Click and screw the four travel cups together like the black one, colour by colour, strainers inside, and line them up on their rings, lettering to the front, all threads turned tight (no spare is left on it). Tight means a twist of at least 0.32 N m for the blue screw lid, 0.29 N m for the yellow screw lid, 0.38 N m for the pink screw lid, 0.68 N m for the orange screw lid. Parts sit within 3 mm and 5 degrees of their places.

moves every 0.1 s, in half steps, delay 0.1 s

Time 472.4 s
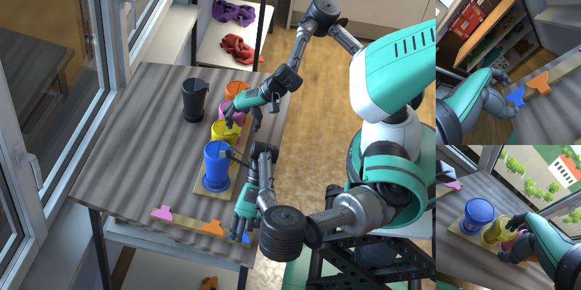C546 R532789546500600499403500524058t515510624i524583625m507583625r490540565l479539558e591741620 L531818478498600493532507594061t515491624i524415625m506415625r490460566l479461560e545748426

hold
hold
R501508502
R501520502
R501526502
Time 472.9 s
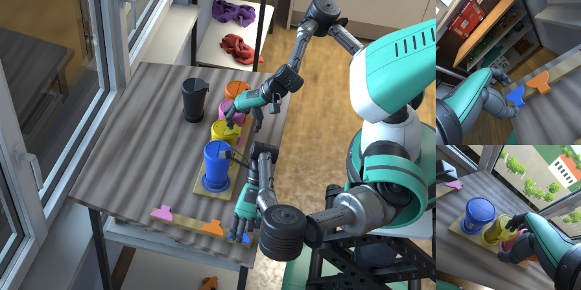C546 R532789546500600499403500524058t515510624i524583625m507583625r490540566l479539559e591741620 L531818478499600494532506595061t515491624i524415625m506415625r490460566l479461560e545748425

R504530502
Ri500502500
hold
Ri499502501m499502502 L497500502
hold
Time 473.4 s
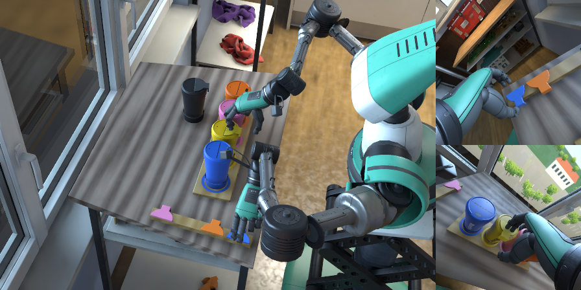C546 R532791546496600500403497524057t515510624i524582625m507582624r490540566l479539559e591742621 L531818478499600494532506595061t515491624i524415625m506415625r490460566l479461560e545748425

hold
R499508503m500502502 L497514502500498500500e497494507
R498490501i500502501m500502502 L498526504e495492510
R496476501 L498528501e495500508
R496464501 L500522500502500499500t500497500i500503500m500503500e498502501
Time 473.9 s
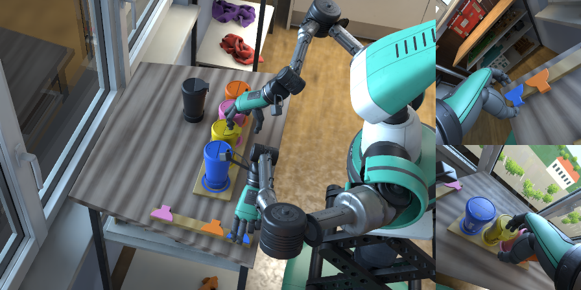C546 R532789546499600500403499524059t515510624i523585626m506584626r490540566l479539559e591742620 L531822478499600494531506595061t515491624i524415625m506415625r490460566l479461560e544748427

R502474499i500499499m500499499 L502520499t500492500i500509500m500508500
R502488499 L502516499t500488500i500512500m500512500
R500498500 L501510502t500489500i500511500m500511500
Lt500496500i500501500m500502500
L500502500t501492499i499503500m500502499r500500498l500499498
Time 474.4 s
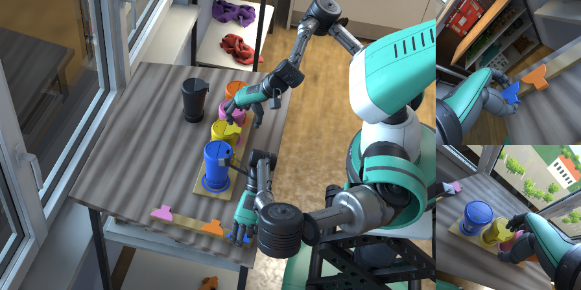C546 R532785546500600499403500524058t515510624i523584625m506584625r490540566l479539559e591740620 L531826478499600495531505595043t515483625i524425626m506425626r490460566l479461560e544749428

Lt501486497i499505499m500505498r500500497l501500497
Li499507499l501499497
Lt501486497i499509498m500508498r500500497l501499497
Lr500500497
Ll500500498
R510494508 L501490502i500508499r500500497l500500498
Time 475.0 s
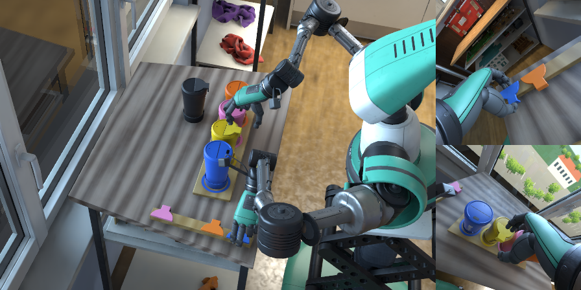C546 R532785546500600499403500524058t515510624i523584625m506584625r490540566l479539559e591740620 L531826478499600495531505595041t515481624i523425625m506425625r490459562l479460556e544749428

R526484521 L501470502e504480499
R547472539 L499452513500512500500r500499497l500499498e507454510
R567460555 L494440535500532500500e505446518
R568460556 L491436556500548500500e506440527
R556468545 L489432567499560498500r499499498l500499498e509438528
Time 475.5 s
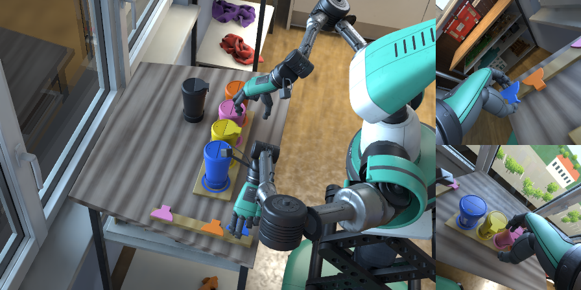C546 R540780554500600499403500524058t515510624i523584625m506584625r490540566l479539559e601739627 L530817482499600495541505591041t515481624i524426625m506425625r491459558l479459553e545741429

R532480527 L486428574502566499500e513444520
R514494510 L486432574502568499500e514460510
L483428573502568499500e515464505
L483428573500566500500
L484432575501568502500
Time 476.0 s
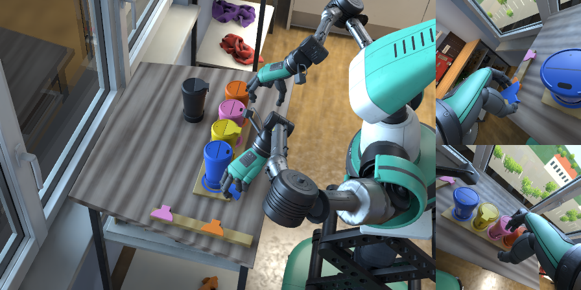C546 R548775560500600499403500524058t515510624i523584625m506584625r490540566l479539559e610740632 L526800500498600496584504554041t515481624i524426625m506425625r490458556l478458551e548728434

R501500502 L486442578501570502500
L485460576501570502500
L483480573501568502500
L486496559502556499500
L491506542502538499500
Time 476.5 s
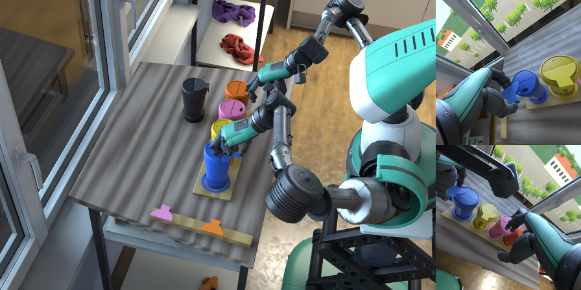C546 R548775561500600499403500524058t515510624i523584625m506584625r490540566l479539559e610740632 L522787520495600498600505495041t515481624i524426625m506425625r490458556l478458551e548727435

L496510524503522501500
hold
hold
hold
hold
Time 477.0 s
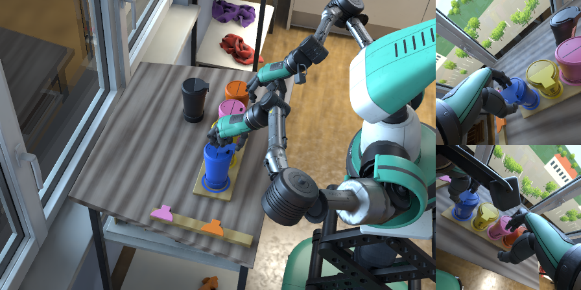C546 R548775560500600499403500524058t515510624i523584625m506584625r490540566l479539559e610740632 L521788526495600500597505476041t515481624i524426625m506425625r490458556l478458551e547729435

hold
L500502500
hold
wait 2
R504496517 L499506498
R510492537 L499514498
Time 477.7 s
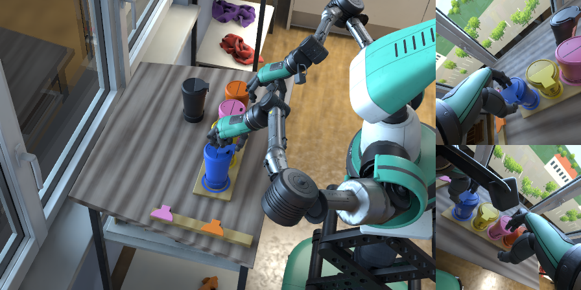C546 R548775560500600499403500524058t515510624i523584625m506584625r490540566l479539559e610740632 L521788526495600500597505476041t515481624i524426625m506425625r490458556l478458551e547729435

R518486560 L500516500
R520484571 L500514500t500489498i499506499m500505499r500499500
R517486563 L500510500t500496500i500502500m500502500
R512490545 Lt500501500i500499500m500499500r500501500
R505494523 Lt500501500m500499500r500501500
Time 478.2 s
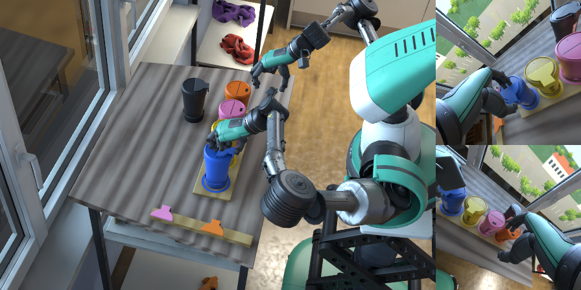C546 R552772575500600499403500524058t515510624i523584625m506584625r490540566l479539559e625746637 L521792526495600500597505476041t515482624i524425625m506425625r490458556l478458551e546731435

Lt500501500i500498500m500498500
Lt500502500i500497500m500497500
L502498499t500506500i500494500m500494500r500500501l500501501
L511488498498500494500i500493500m500494500r500501504
L523478495496500491500l501502505
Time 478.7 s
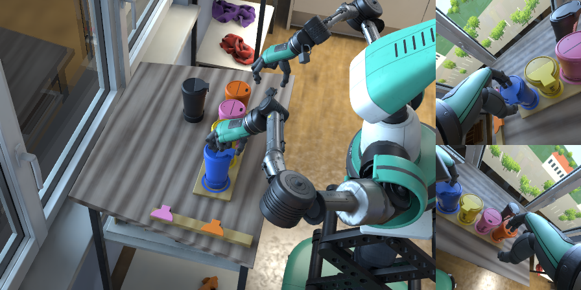C546 R552771578500600499403500524058t515510624i523584625m506584625r490540566l479539559e627747637 L520792526495600500597505476049t515485624i524422626m506421625r490459556l478458551e546731435

L531484492497500492500r500501507l500501504
L535496492l500501503
L524502494r500500504l501502503
Lr500500502l501501503
Lr500500502
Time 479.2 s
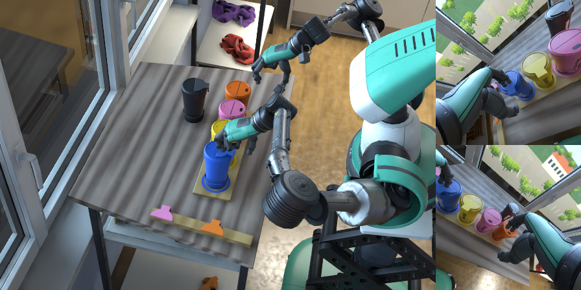C546 R552771578500600499403500524058t515510624i523584625m506584625r490540566l479539559e627747637 L527790524500600499597500476057t515490624i524416625m506417625r490460564l478461556e547730434

L500500500
Ll500500501
L502510499l500500501
L502520499
L501528497
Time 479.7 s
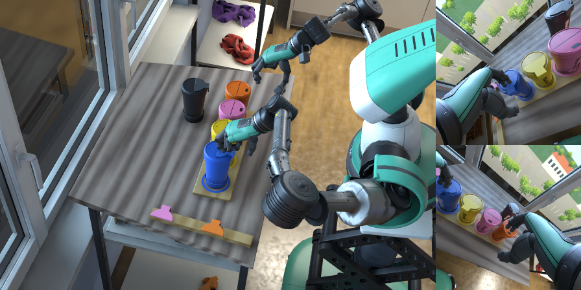C546 R552771578500600499403500524058t515510624i523584625m506584625r490540566l479539559e627747637 L528790524500600499597500476057t515490624i524417625m506417625r490460566l479461559e547730434

L502532496
Lm500498501
Li499500500
hold
Li499500501m500498502
hold
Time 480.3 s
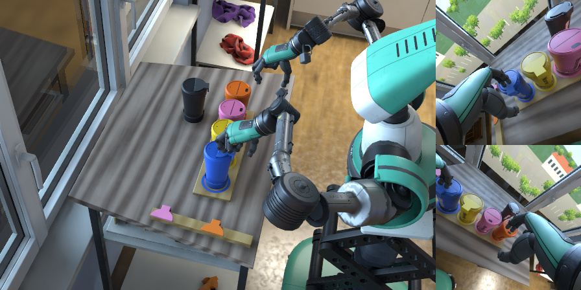C546 R553771577500600499403500524058t515510624i523584625m506584625r490540566l479539559e627747637 L528791524496600501597504476057t515490624i524417625m506418624r490460566l479461559e547731433

hold
L499506498m501497502
R494502499500498500500t500498500i500502500m500502500 L497484495
R488506482500490500500 L491466472
R482510457500480500500 L487454444m501500500
R473514429499468503500 L486458416i501500499m500501499e541508416
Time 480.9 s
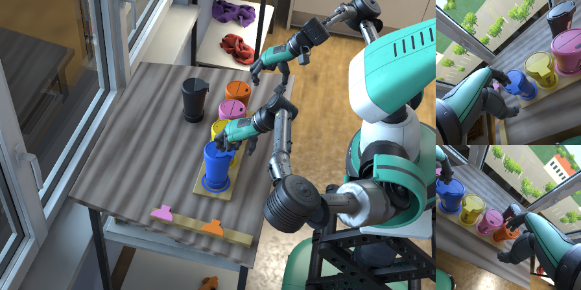C546 R551772575500600499402500519061t515509624i523585625m506585625r490540566l479539559e626747637 L527787521500600499597500476059t515490624i523417626m507415626r490460566l479461559e548730431

R464520411499460503500e437484484 L484468403m499502499e550520405
R458526403498456501500e428486478 L482474399m499501499e556530406
R456528402498456501500e423492474 L481478398e560538413
R456528402497454502500e422498468 L481476398
R457526401497454502500 L482476399
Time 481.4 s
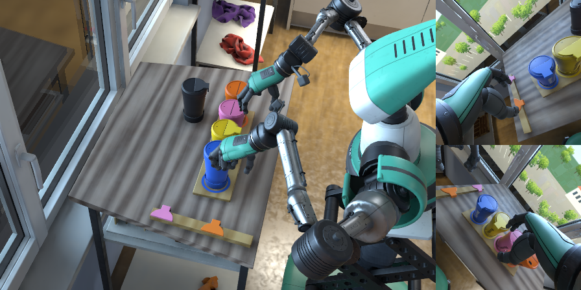C546 R541778552499600499401499483062t515509624i523585625m506586625r490540566l479539559e609744632 L523779495500600499597500476058t515490624i524417625m506417625r490460566l479461559e562737408

R457526401497454502500 L483476401
R456528402497456502500 L484476406
R457532404498456504500e428510449 L487482425
R458536406499456503500 L491488449
R460544409498458504500 L495492474
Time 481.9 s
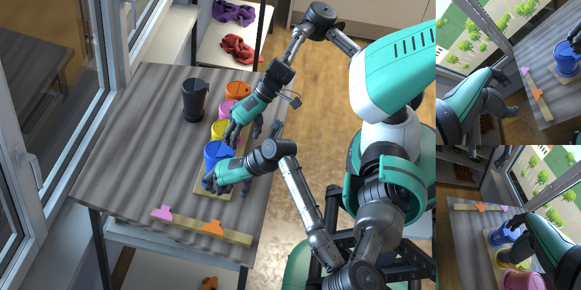C546 R531786526499600497416497445062t515509624i523586625m506586625r490540566l479539559e589746620 L519773473500600499597500476058t515490624i524417625m506416625r490460566l479461559e578749393

R460556414497460502500
R464562419497460502500 L500500500
R465566420498462504500
R465568420498464504500e455540431 L500500500
R463568421499464503500
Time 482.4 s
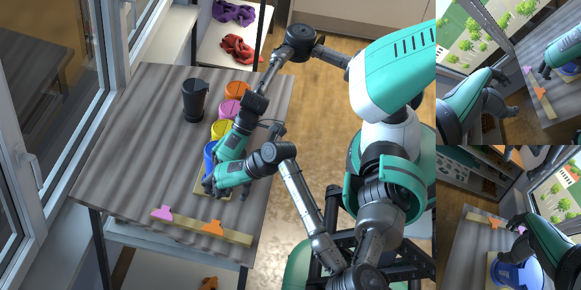C546 R521802501499600495444495418062t515509624i523586625m506586625r490540566l479539559e572756600 L519773470500600499597499476058t515490624i524417625m506416625r490460566l479461559e580750392

R463566421499464503500
R466566426498464504500
R473552441498472504500
R480536458498480504500
R490518478
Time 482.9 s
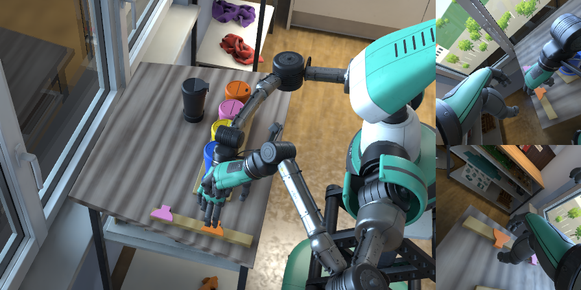C546 R514816485498600494467494406062t515509624i523586625m506586625r490540566l479539559e566766584 L518773470500600499597499476058t515490624i524417625m506416625r490460566l479461559e580750392

hold
R501500502500500500500
R501500502
hold
R500502500
R497514499
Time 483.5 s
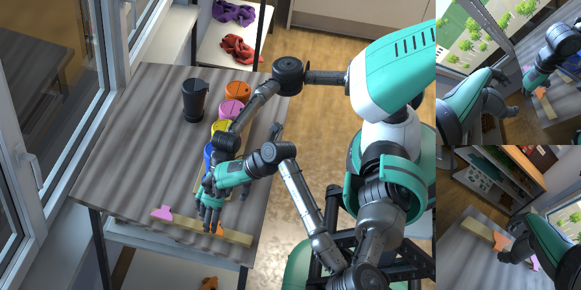C546 R513817483498600494469493405062t515509624i523586625m506586625r490540566l479539559e565768581 L519773470500600499597499476058t515490624i524417625m506416625r490460566l479461559e580750392

R497528499
R498530501
R498524501t500503500i500496500m500497500e499506498
R498520501t500508500i500491500m500492500
R500518500t500512500i500487500m500488500
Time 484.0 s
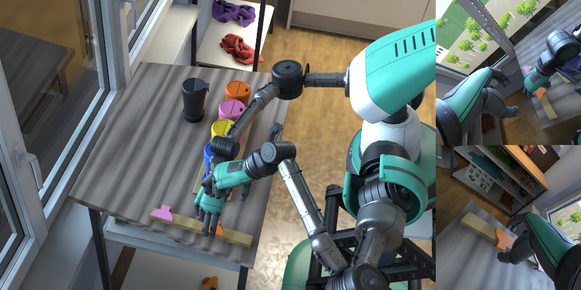C546 R512824483498600494469493405059t515510624i523584625m506584625r490540566l479539559e565771580 L519773470500600499597499476058t515490624i524417625m506416625r490460566l479461559e580750392

Rt500511500i500489500m500489500
R502504499t500503499i500499500m500498499
Rt501508499i500498500m500498499r500500497l500500498
Rt501514497i500495499m500496498l501500497
Rt501513498m500495499
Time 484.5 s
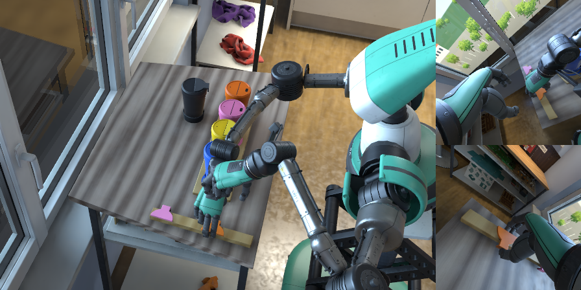C546 R512826483498600494469493405043t515518624i523576625m506576625r490540566l479539559e565772580 L519773470500600499597500476058t515490624i524417625m506416625r490460566l479461559e580750392

Rt501513498i499491499m500492499r500500497l501501498
R500496500l501500498
R501476502m500492498r500500497l500500498
R503454505500502500500t501514498m500493498r500500497l500500498
R508434523500510500500
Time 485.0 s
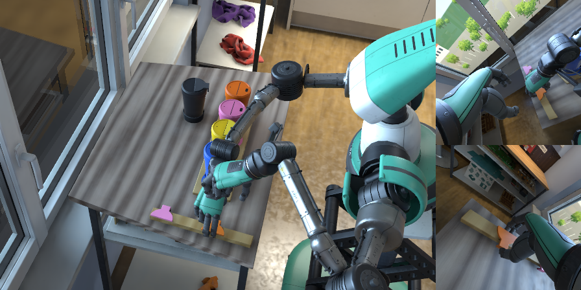C546 R512824483498600494469493405041t515519624i523574625m506575625r491540561l479540555e565771580 L519773470500600499597499476058t515490624i524417625m506416625r490460566l479461559e580750392

R512422545502516499500i500493499r500501497l500501498e509450551
R513412561502522499500e515442564
R515410564502524499500e523442564
R516410566502526499500r499501498l500501498e526446562
R516406566501526497500e530446557
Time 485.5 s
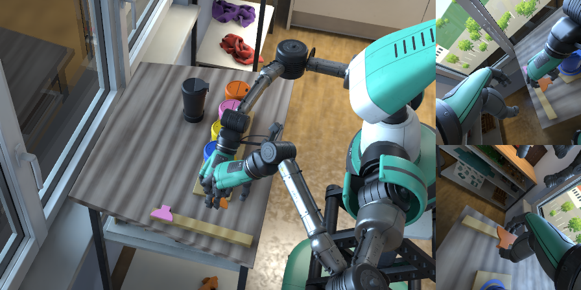C546 R515802496497600495453494412041t515518624i524574625m506575625r491541557l479541552e570756596 L519773471500600499597499476058t515490624i524417625m506416625r490460566l479461559e580750392

R518414572501528497500e535454558
R518420579500530500500m500494499r500502499e543454558
R521440591502536499500
R525460601502540499500
R525480608502542499500
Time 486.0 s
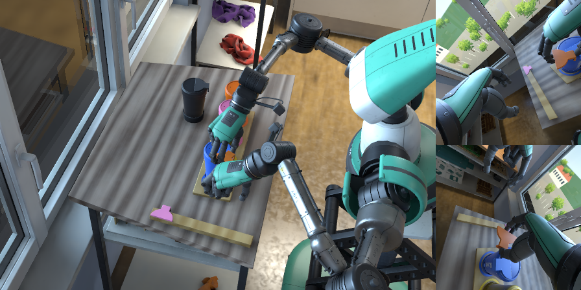C546 R519783515496600496433494426041t515518624i524574626m507575625r490543556l478542551e578747609 L519773470500600499597500476058t515490624i524417625m506416625r490460566l479461559e580750392

R524494611502542499500e571492566
R524500611502544499500e576494562
R527502611502544499500e576502555
R527500611502544499500e578506550
R525500612502544499500e578508542
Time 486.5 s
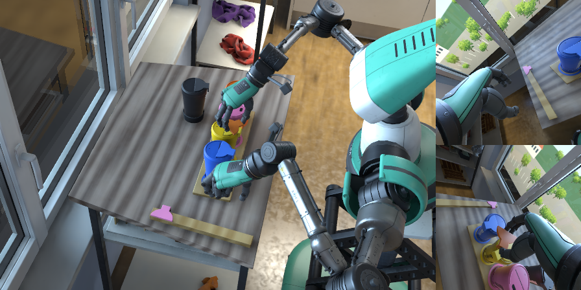C546 R525781543495600497410494457041t515518624i524574626m507575625r490543556l478542551e597746626 L519773470500600499597499476058t515490624i524417625m506416625r490460566l479461559e580750392

R525500612502544499500e580510539
R527500611500544500500e576512529
R527502611500544500500e576514525
R525502612502542499500
R526506610502542499500
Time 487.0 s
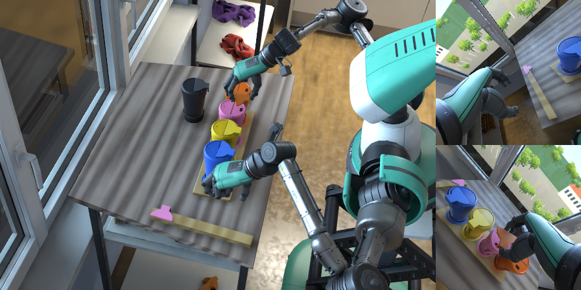C546 R532781573494600499400494495041t515518624i524574626m507575625r490543556l478542551e618749636 L519773470500600499597499476058t515490624i524417625m506416625r490460566l479461559e580750392

R524512599500540500500
R516526568500528500500
R507538533502512499500
R501528509502504499500
R500512500
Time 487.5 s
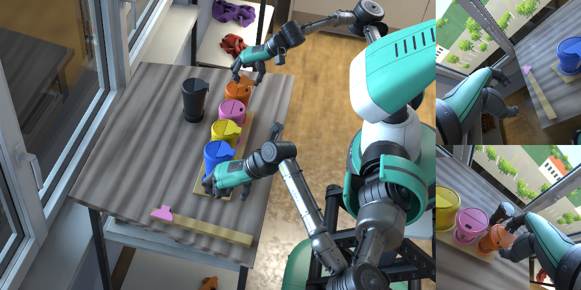C546 R536787594494600501403494523041t515518624i524574626m507575625r490543556l478542551e632754639 L519773471500600499597500476058t515490624i524417625m506416625r490460566l479461559e580750392

hold
hold
R501508502 L488514508500488500500t500502500i500498500m500498500
R501516502 L473530517498472501500
R501520502 L455550529498454501500
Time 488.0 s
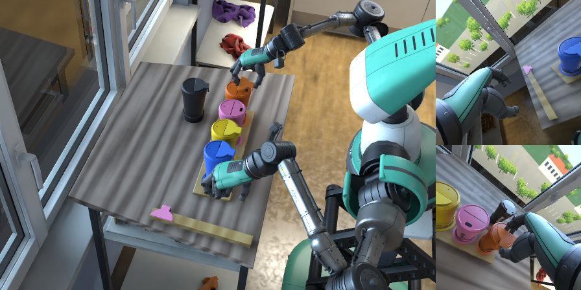C546 R536788594494600501403494523041t515518624i524574626m507575625r490543556l478542551e632754639 L518773471500600499598500479058t515490624i524416625m506416625r490460566l479461559e579749393

R499518503t502511499i499494499m500495499 L441564538499440503500e425456561
R499512503t501504500i500498500m500498500 L435574543498432504500e410456582
Rt500499500i500501500m500501500 L433574544498428504500e406468597
R500500500i500502500m500502500 L434576545498428504500e407484610
Rt499498500i500502500m500502500 L433576544498428504500e415496619
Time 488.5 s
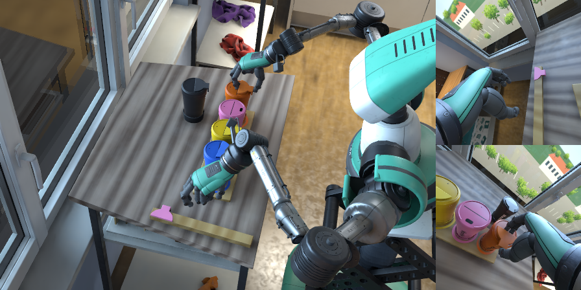C546 R536791594494600501403494523043t516517625i524575626m507575626r490543556l478542551e633755639 L503790480500600497595501531061t515491624i524415625m506415625r490460566l479461559e559740409

Rt500498500i500502500m500503500 L431576545498428504500e426514625
R502496499t500495500i500506500m500506500r500499501l500499501 L431574545499428506500e436526630
R509486496498500494500t500494500i500507500m500508500r500499502l501497503 L435574543499430506500
R520476494498500489500m500505500r500498506l500499504 L440568539499436506500
R530482490r500499504l500499503 L453554531499450503500
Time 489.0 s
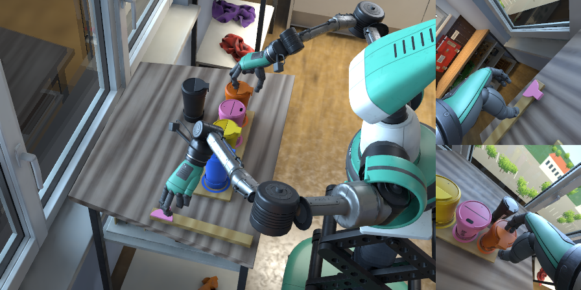C546 R537791594496600501403495524054t515513625i524581626m507582626r490542557l478540552e632755639 L485810491499600495557505582061t515491624i524415625m506415625r490460566l479461559e540745441

R536496489499500496500r500497505l500500506 L466536522499464503500
R526502493499500498500r500498504 L483518511
R511500495 L495506503501494502500
Rr500500502 L499498498501500502500
hold
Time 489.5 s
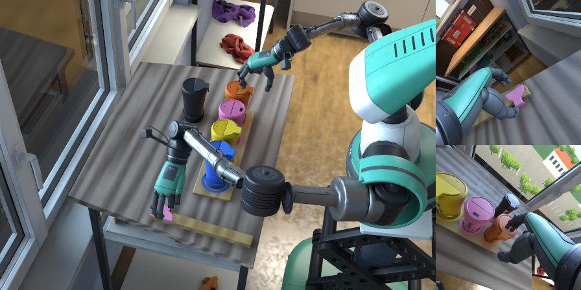C546 R543789592499600500403499524059t515510625i524584626m507584626r490539564l478539559e635755639 L477819496499600494532506595061t515491624i524415625m506415625r490460566l479461559e537753457

Rr500501501
Rr500501501
R501510502
R501520502r500500501
R503526501
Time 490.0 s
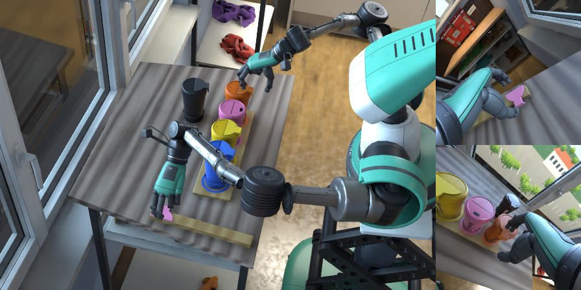C546 R543790592499600500403499524058t515510625i524583626m507583625r490540565l478539559e635755639 L477818496499600494532506594061t515491624i524415625m506415625r490460566l479461559e537753457

R504530502
hold
Ri499500500
R501526502m499500501
hold
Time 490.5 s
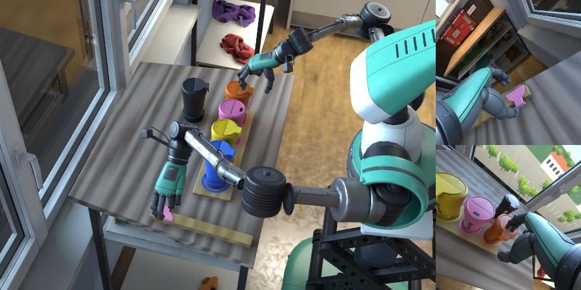C546 R543790592495600500403495523058t515510625i524583625m506583624r490540566l478539559e637756639 L478818496499600494532506594061t515491624i524415625m506415625r490460566l479461559e537753457

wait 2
R501508502m500501502 L498514501
R501490502 L498528501
R498474501i500500501 L498532501
R497466499 L500524500t500497500i500504500m500503500
R499474498m500500499 L502518499t500491500i500509500m500508500
